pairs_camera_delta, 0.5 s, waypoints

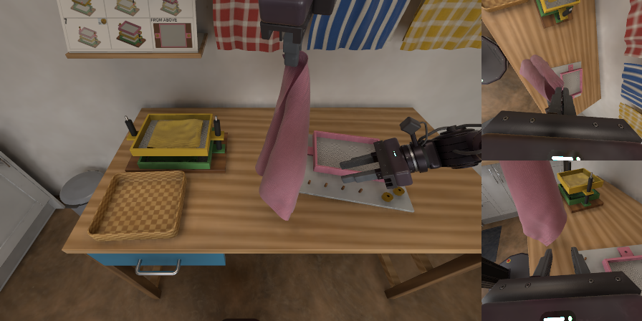R 268 29 536, -79 25 56, 24 -71 66, 36. L 79 -161 322, 19 33 93, 37 -90 24, 2. Base. Head 0 47. Camera 596, 0 -68 -73

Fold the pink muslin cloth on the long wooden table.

R: position x=+3 y=+10 z=-5 rotation rx=-0.5 ry=+1.9 rz=-0.5 | L: position x=+1 y=+4 z=+3 rotation rx=-5.6 ry=-8.6 rz=-11.9 grip=-2
